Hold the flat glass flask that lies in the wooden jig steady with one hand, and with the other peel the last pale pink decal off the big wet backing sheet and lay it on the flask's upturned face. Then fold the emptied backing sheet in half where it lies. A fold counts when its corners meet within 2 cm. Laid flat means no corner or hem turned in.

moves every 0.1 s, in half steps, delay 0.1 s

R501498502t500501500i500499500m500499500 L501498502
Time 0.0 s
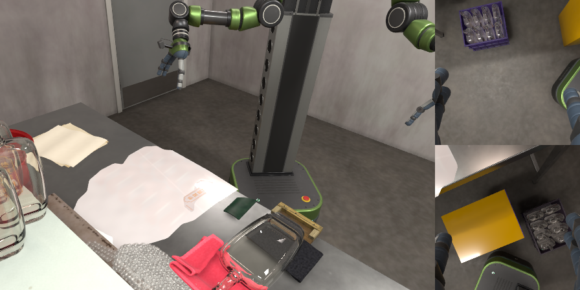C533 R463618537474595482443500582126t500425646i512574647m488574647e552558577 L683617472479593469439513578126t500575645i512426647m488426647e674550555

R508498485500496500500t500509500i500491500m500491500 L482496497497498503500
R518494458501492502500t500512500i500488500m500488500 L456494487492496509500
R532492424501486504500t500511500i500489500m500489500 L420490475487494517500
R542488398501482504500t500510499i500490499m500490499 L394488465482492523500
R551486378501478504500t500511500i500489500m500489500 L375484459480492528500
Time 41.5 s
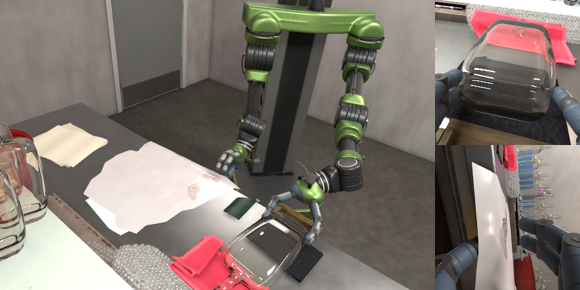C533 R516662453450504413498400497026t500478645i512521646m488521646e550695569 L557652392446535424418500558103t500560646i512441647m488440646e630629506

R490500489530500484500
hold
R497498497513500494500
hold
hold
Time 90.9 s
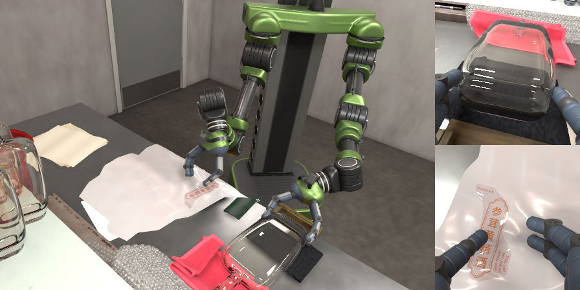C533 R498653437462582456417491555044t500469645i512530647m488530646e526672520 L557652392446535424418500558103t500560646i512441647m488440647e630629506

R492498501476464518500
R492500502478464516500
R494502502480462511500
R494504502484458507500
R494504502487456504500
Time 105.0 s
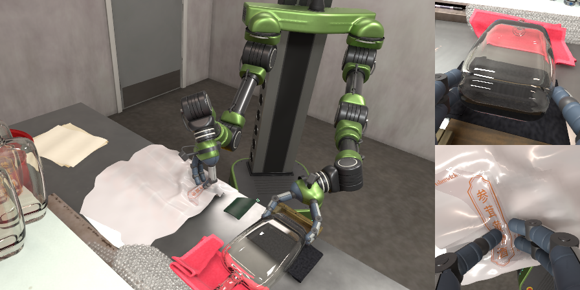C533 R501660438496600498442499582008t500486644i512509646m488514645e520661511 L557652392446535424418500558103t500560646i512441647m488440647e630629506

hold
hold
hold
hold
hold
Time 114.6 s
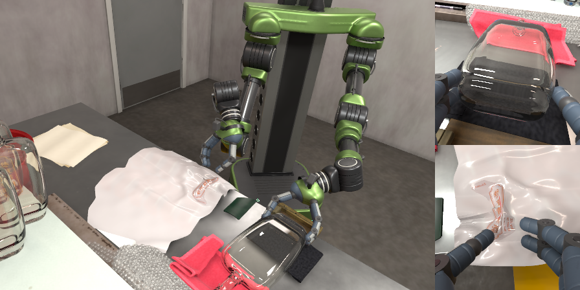C533 R508649447463580453422500562029t500476645i512522646m488523647e532679527 L557652392446535424418500558103t500560646i512441647m488440647e630629506

R515504527486470534500
R515506527488470533500
R515506527488470535500
R514508525488470535500
R512510523488470535500
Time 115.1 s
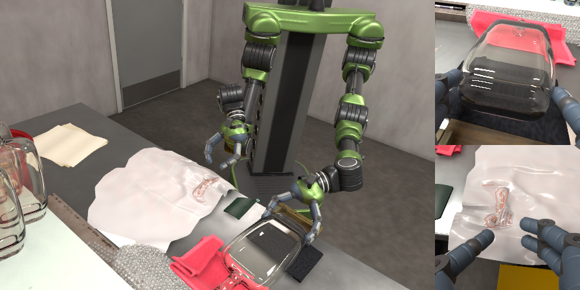C533 R511650452456563436412485546029t500476645i512522646m488523647e536685538 L557652392446535424418500558103t500560646i512441647m488440647e630629506

R511512520492472534500
R508510518495474535500
R508510512498476539500
R506508511500478540500
R507508508501478542500
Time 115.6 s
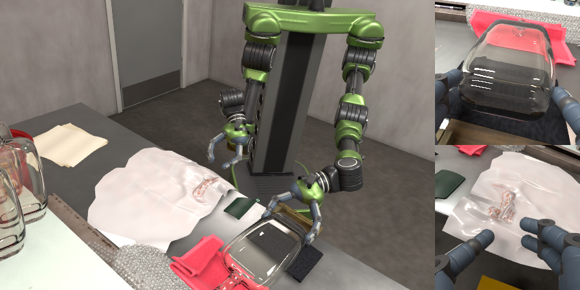C533 R513652456456548424411465529029t500476645i512522646m488523647e539690548 L557652392446535424418500558103t500560646i512441647m488440647e630629506

R505508509504478543500
R505508509504478543500
R505508509504480543500
R504508507501480542500
R504508507501480542500
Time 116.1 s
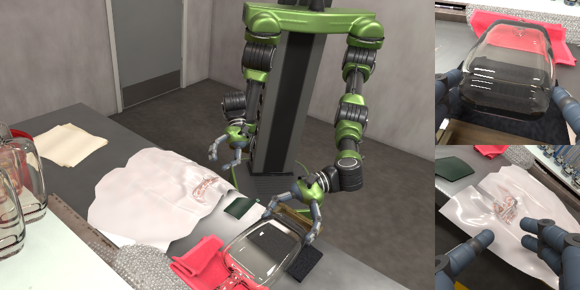C533 R514654457456536418422440516029t500476645i512522646m488523647e542692554 L557652392446535424418500558103t500560646i512441647m488440647e630629506

R504508507503478541500
R502508508504478543500
R502508508504478543500
R502508508502480544500
R504508507501480542500
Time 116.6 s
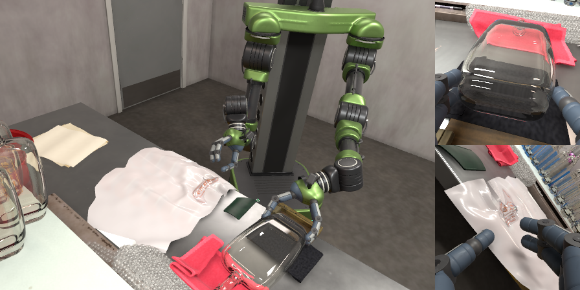C533 R514655458460525412441419504029t500476645i512522646m488523647e544693560 L557652392446535424418500558103t500560646i512441647m488440647e630629506

R504510507503480541500
R502508508503480541500
R502508508504478543500
R502508508502478544500
R502508508502478544500
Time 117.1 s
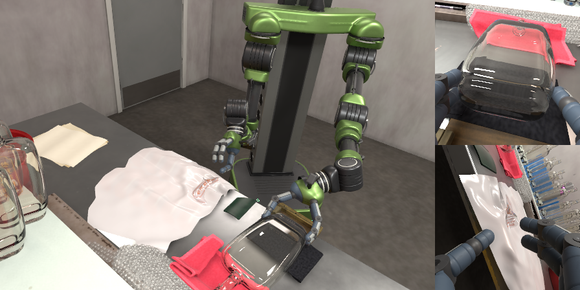C533 R515657459467516407467406496029t500476645i512522646m488523647e547694566 L557652392446535424418500558103t500560646i512441647m488440647e630629506

R502508508502480544500
R502508508502482539500
R502504506500486527500
R501502504
hold
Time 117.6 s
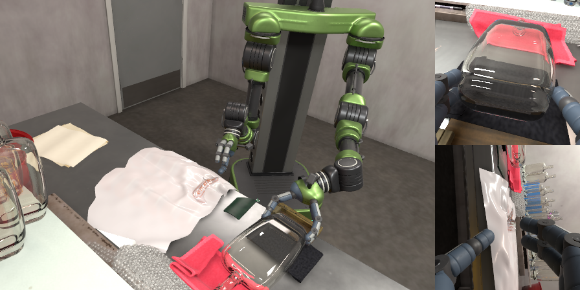C533 R515659460477509403496400492029t500476645i512522646m488523647e549695572 L557652392446535424418500558103t500560646i512441647m488440647e630629506

R503498501501500502500
hold
hold
R502498499499502498500m500499500
R503492495499512492500t500504501i500496501m500495500
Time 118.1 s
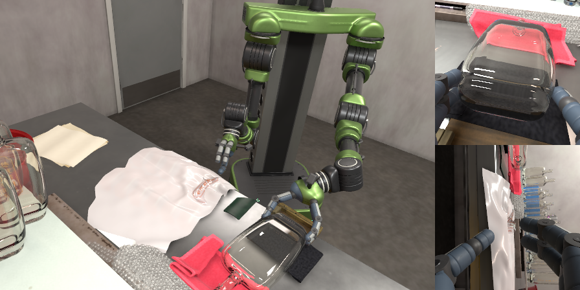C533 R515659460478509403498400491029t500476645i512522646m488523647e549695572 L557652392446535424418500558103t500560646i512441647m488440647e630629506

R505486490499524484500
R506480485499534477500t500504500i500495500m500495500
R507478483498538473500i500498499
R506478481498538473500t500507497i500495498m500495498
R506480481498538473500t500502499i500498499m500498499
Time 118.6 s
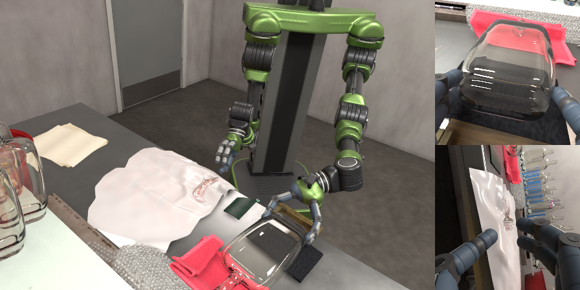C533 R516657458464511407486401493020t500480645i512518647m488517647e548694567 L557652392446535424418500558103t500560646i512441647m488440647e630629506

R506482479498538473500t500505499i500496499m500497499
R506486479498540473500t500505499i500495499m500496499
R505490477500540473500
R505492477500538473500t500496501i500503501m500503501
R503494476500538473500t500494502
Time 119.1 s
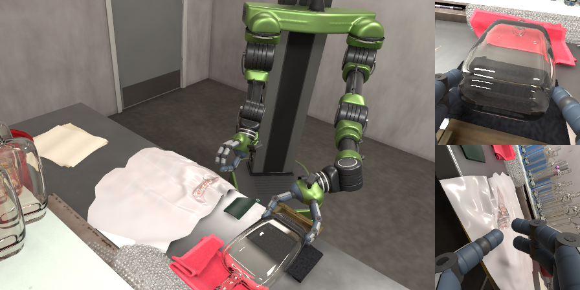C533 R516654454443519420467405501008t500487643i512512645m488512645e548692554 L557652392446535424418500558103t500560646i512441647m488440647e630629506

R503494476497538472500t500495502
R503494476497538472500i500502501
R505494475498538473500
R505494475498538473500
R505496475500538473500
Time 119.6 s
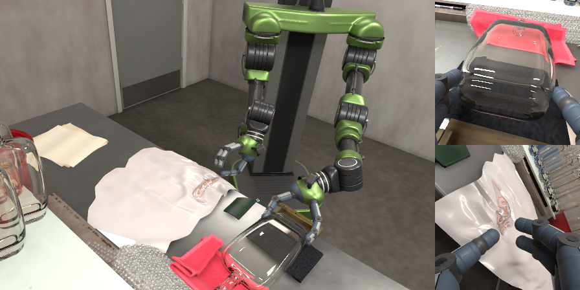C533 R516653449429530437451414513017t500482645i512517647m488516646e549688541 L557652392446535424418500558103t500560646i512441647m488440647e630629506

R503496476500540473500
R503494476500538473500
R501494477498538473500
R501496477498536473500
R494502477498528480500
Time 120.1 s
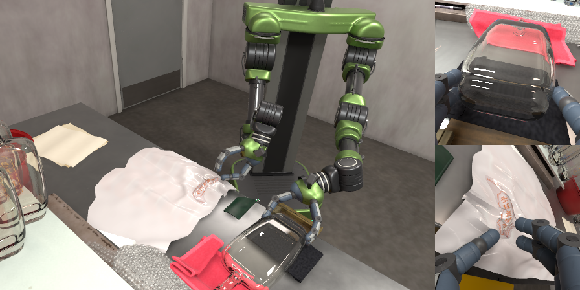C533 R516653444421544457442424529018t500482645i512517647m488517646e550681528 L557652392446535424418500558103t500560646i512441647m488440647e630629506

R489508478498518488500
R489506485
R493504492499504498500
hold
hold
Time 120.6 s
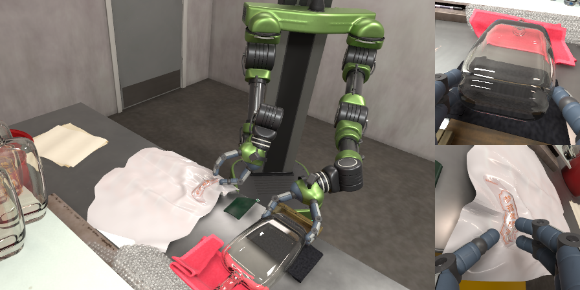C533 R514655440420551468440430537018t500482645i512517647m488517646e549678522 L557652392446535424418500558103t500560646i512441647m488440647e630629506

R501498502
hold
R498500501
R497506499
R495510497
R492510496
R489508499
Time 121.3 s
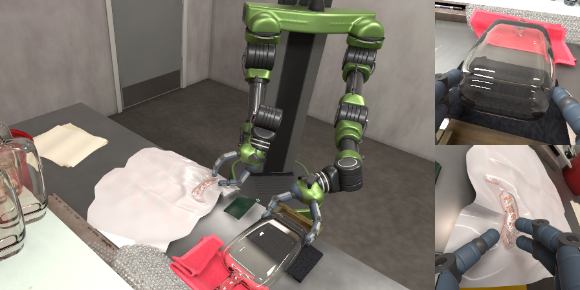C533 R514656440420551468440430537018t500482645i512517647m488517646e549678523 L557652392446535424418500558103t500560646i512441647m488440647e630629506

R488504502
R491502505
R495500504
hold
hold
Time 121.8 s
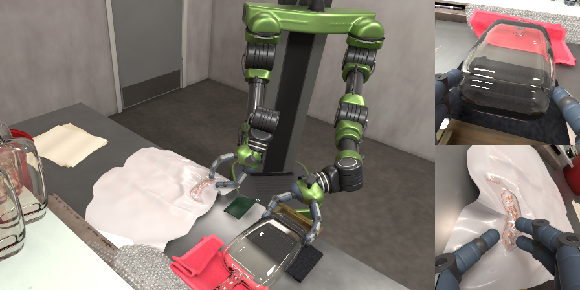C533 R512657440420551468439430537017t500482645i512517647m488517646e548678523 L557652392446535424418500558103t500560646i512441647m488440647e630629506

hold
R497500505t500496500i500503500m500503500
R494502506t500495500
R490502509t500495500m500503500
R490502509t500495501
R489502510
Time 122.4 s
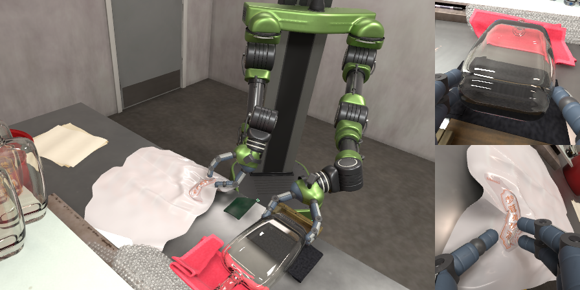C533 R511657440421551468439430538022t500481644i512520647m488519646e548679524 L557652392446535424418500558103t500560646i512441647m488440647e630629506

R489502510
Rt500494501
R496502506t500494502
hold
Rt500494502
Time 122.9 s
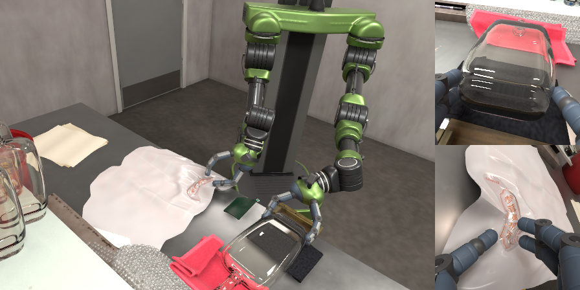C533 R509657441421551467439430538023t500480645i512520647m488520646e547679525 L557652392446535424418500558103t500560646i512441647m488440647e630629506

Rt500494502
hold
R501500502
R501496502t500493502
R501492502
R499490503
R496488506
R492490509
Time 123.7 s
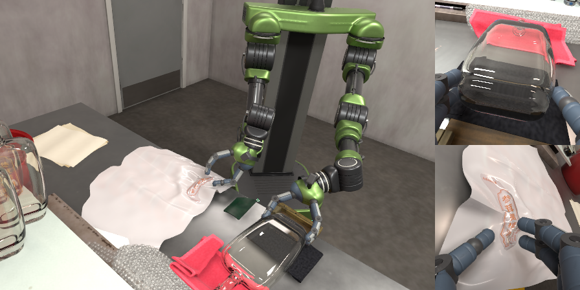C533 R509656442421551468439430538027t500476647i512520647m488520646e547679524 L557652392446535424418500558103t500560646i512441647m488440647e630629506

R490490509t500499500
R489492510t500503499
R489494512t500505499
R489494512
R491496511t500503499
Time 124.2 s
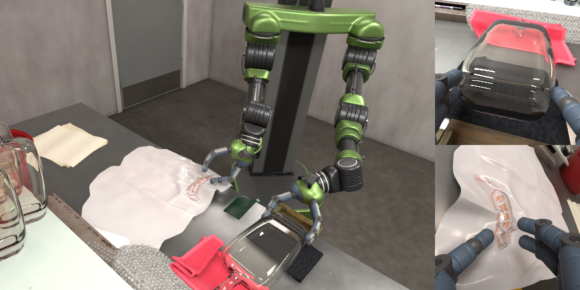C533 R506655443420551468439430537026t500477646i512520647m488520646e546679524 L557652392446535424418500558103t500560646i512441647m488440647e630629506

hold
hold
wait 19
R504502501t500505500i500495500m500495500
R506508498
R508510498i500495500
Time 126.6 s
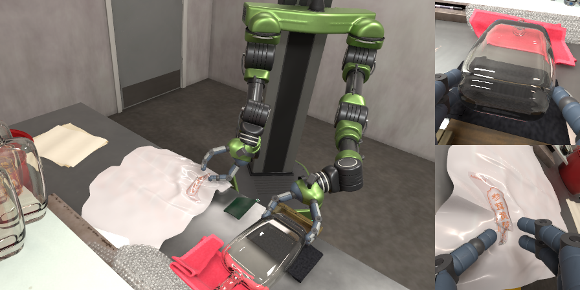C533 R505654444420551468440430537022t500480645i512519647m488519646e545679524 L557652392446535424418500558103t500560646i512441647m488440647e630629506

R508510498t500505500i500494500m500495500
R506506500t500505500i500495500m500495500
R506506500i500494500m500495500
R506504500t500505500i500494500m500495500
R506504498t500505500i500494500m500495500
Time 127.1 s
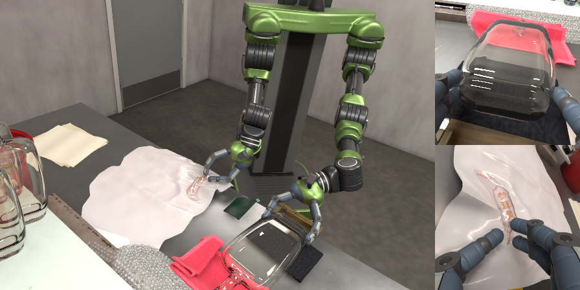C533 R507657444420551468440430537007t500488645i512511647m488512647e546680525 L557652392446535424418500558103t500560646i512441647m488440647e630629506

Ri500494500m500495500
Rt500505500i500494500m500495500
Rt500505500i500494500m500495500
Rt500505500m500495500
Rt500506500i500496499m500494500
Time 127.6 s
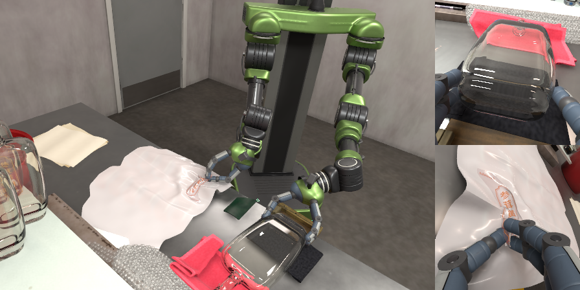C533 R507657443420551468440430537000t500493646i512504648m488506647e546680526 L557652392446535424418500558103t500560646i512441647m488440647e630629506

Rt500507497i500493497m500494498
Rt500512494i500489495m500490495
Rt500517491i500486493m500486493
hold
Rt500516492
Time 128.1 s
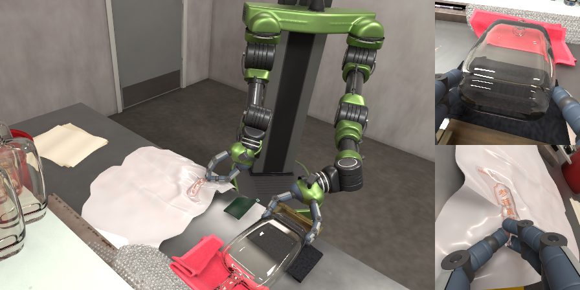C533 R507657443420551468440430537000t500495646i512503648m488505648e546680526 L557652392446535424418500558103t500560646i512441647m488440647e630629506

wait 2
R500492500501496504500
R499486498502492506500
R497480499501490510500
R497480497501488510500
R497480497502488512500
R497480497502488512500
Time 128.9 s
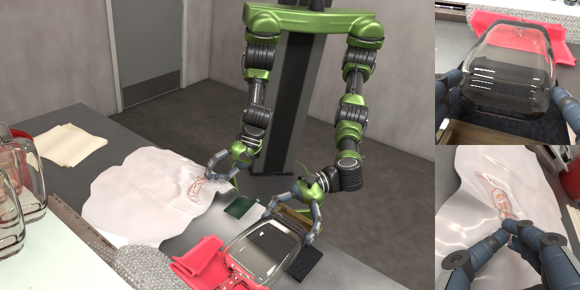C533 R507655443420548464441427534000t500495646i512502648m488505648e546680525 L557652392446535424418500558103t500560646i512441647m488440647e630629506

R497478497502490512500
R497478497502490512500
R497478497502488512500
R497480497502488512500
R497478497500488513500
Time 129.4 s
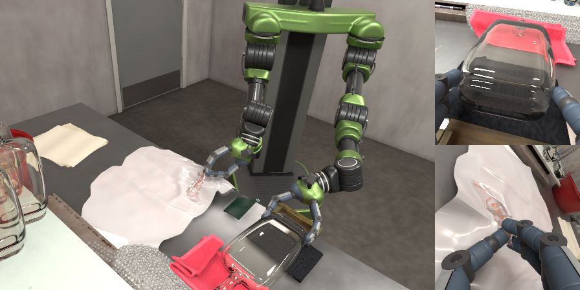C533 R506651441419543459444422528000t500495646i512502647m488505648e546679525 L557652392446535424418500558103t500560646i512441647m488440647e630629506

R497480497499490511500
R497484499501492508500
hold
hold
hold
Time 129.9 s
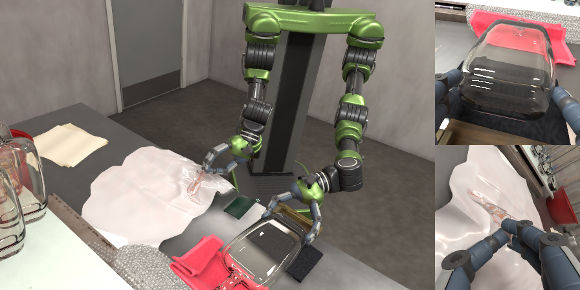C533 R505648441420538454448418524000t500495646i512502647m488505648e546679525 L557652392446535424418500558103t500560646i512441647m488440647e630629506

R503498501
hold
hold
hold
hold
hold
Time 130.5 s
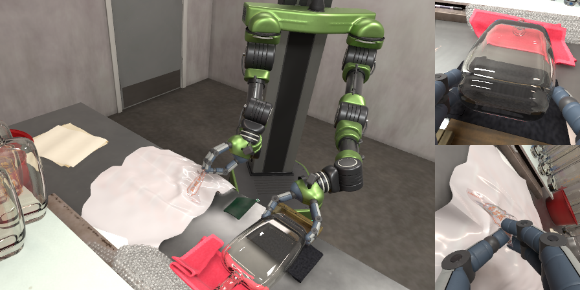C533 R505648441420537454448418524000t500495646i512502647m488505648e546679525 L557652392446535424418500558103t500560646i512441647m488440647e630629506

hold
hold
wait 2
R500488494499494504500
R498480486500490506500
R496472480501484510500
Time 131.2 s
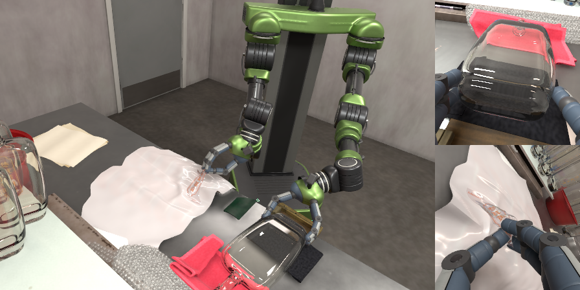C533 R505648440420537453448418523000t500495646i512502647m488505648e546679525 L557652392446535424418500558103t500560646i512441647m488440647e630629506

R495470478502484512500
R497470478502482512500
R497468478502482512500
R497468478502482512500
R497466478502482512500
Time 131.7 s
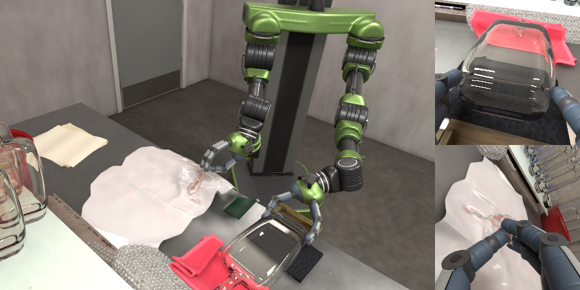C533 R504642435423532445452414517000t500495646i512501647m488505648e544677522 L557652392446535424418500558103t500560646i512441647m488440647e630629506

R497466478500482513500
R499462477501484515500
R501460477501484515500
R503458476501484515500
R503456476501482515500
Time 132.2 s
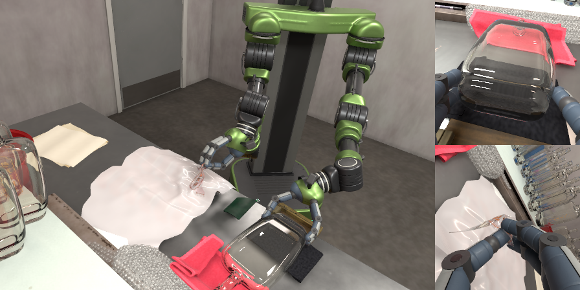C533 R503636431427526437458410511000t500495646i512501647m488505648e543674518 L557652392446535424418500558103t500560646i512441647m488440647e630629506

R503454476501482515500
R505456475501482515500
R510456474501482516500
R517456467501480516500
R523454461499478515500
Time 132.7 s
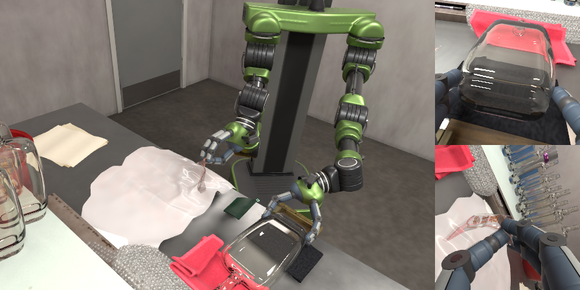C533 R504627425434519428467406505000t500495646i512501647m488505648e542670514 L557652392446535424418500558103t500560646i512441647m488440647e630629506

R531454454497476516500
R540454449497474516500
R546456447497472516500
R546456447499472515500
R543458450499474515500
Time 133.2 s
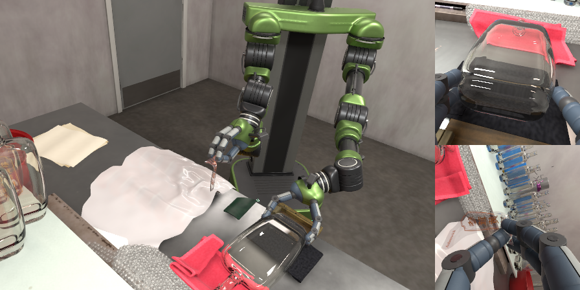C533 R510618415445512417477403502000t500495646i512501647m488505648e543666509 L557652392446535424418500558103t500560646i512441647m488440647e630629506

R536464457498478513500
R526474470499484509500
R517486486
hold
hold
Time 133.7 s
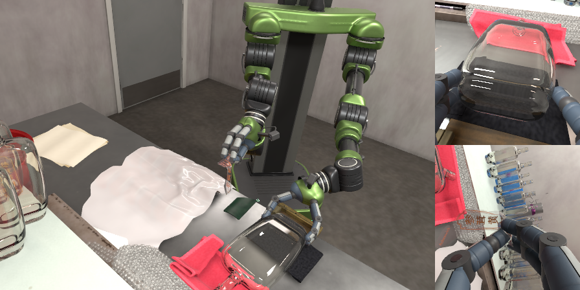C533 R517612407456508410484401499000t500495646i512501647m488505648e544661505 L557652392446535424418500558103t500560646i512441647m488440647e630629506

hold
hold
R501498502
hold
hold
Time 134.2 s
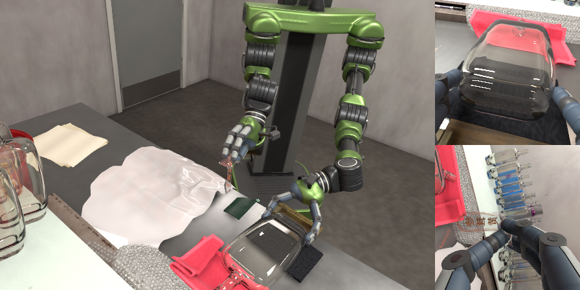C533 R517611406457507410484401499000t500495646i512501647m488505648e544661505 L557652392446535424418500558103t500560646i512441647m488440647e630629506

hold
hold
hold
hold
hold
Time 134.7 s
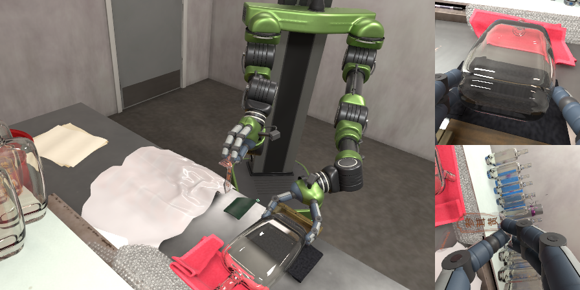C533 R517612406456507410484401499000t500495646i512501647m488505648e544661505 L557652392446535424418500558103t500560646i512441647m488440647e630629506

hold
hold
R518498496498486501500
R536500488498472501500
R549502482500462500500
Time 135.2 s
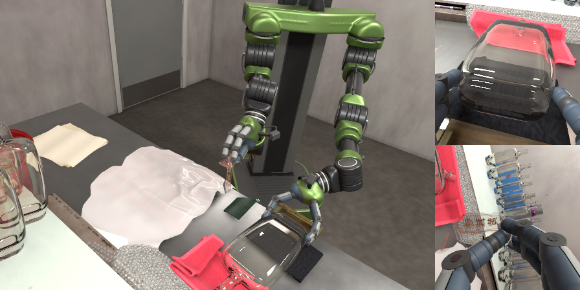C533 R518612406458507410484401499000t500495646i512501647m488505648e543661505 L557652392446535424418500558103t500560646i512441647m488440647e630629506

R556502479500458500500
R556502479500456500500
R556504478500454500500
R556504478500454500500
R556506478500454500500
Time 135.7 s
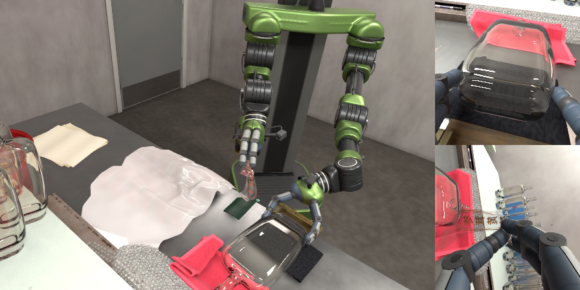C533 R529612402484507402485401495000t500495646i512501647m488505648e541661505 L557652392446535424418500558103t500560646i512441647m488440647e630629506

R556508478500456500500
R554510478500458500500
R554514478500460500500
R551516477498462501500
R549516478498464501500
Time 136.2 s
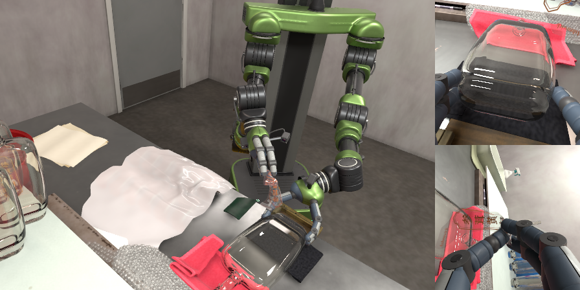C533 R540615397514507401487401491000t500495646i512501647m488505648e539659504 L557652392446535424418500558103t500560646i512441647m488440647e630629506

R546514479500466500500
R534510487500476500500
hold
hold
hold
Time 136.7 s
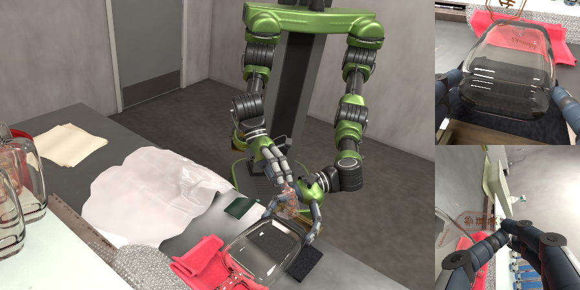C533 R549618393534507406489401489000t500495646i512501647m488505648e538658503 L557652392446535424418500558103t500560646i512441647m488440647e630629506

hold
hold
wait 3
R498508501499492503500
R495518497497486505500
R489526493498484507500
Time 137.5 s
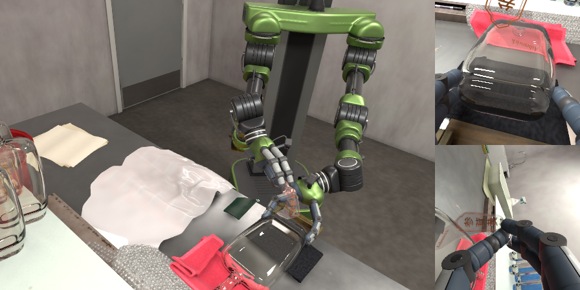C533 R549618393536507407490401489000t500495646i512501647m488505648e538658503 L557652392446535424418500558103t500560646i512441647m488440647e630629506

R484526490500486506500
R483522487504490505500
R482520483505492503500
R481518479506494504500
R478518478506494504500
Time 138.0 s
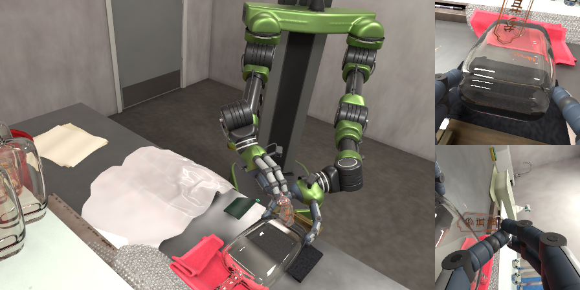C533 R546624390543509410495401487000t500496646i512501647m488505648e535656503 L557652392446535424418500558103t500560646i512441647m488440647e630629506

R478518478506494506500
R479518475506494506500
R479520475507494508500
R477520476507494508500
R478520478509492508500
